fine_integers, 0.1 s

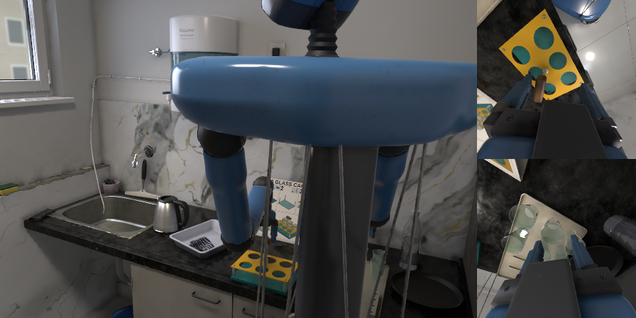R 563 -441 144, 0 0 -100, 10 -100 0, 56. L 500 19 168, 0 0 -100, -22 97 0, 94. Base. Camera -789 300 810, 96 -14 -23, -14 -99 2
56332,-44111,14440,-31352,-1548,21,5580,50024,1850,16821,3526,-31216,2,9400,0,0,0

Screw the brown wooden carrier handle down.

56275,-44108,14493,-31357,-1548,7,5580,47104,3509,16788,5830,-30867,0,9400,-5,1,-3
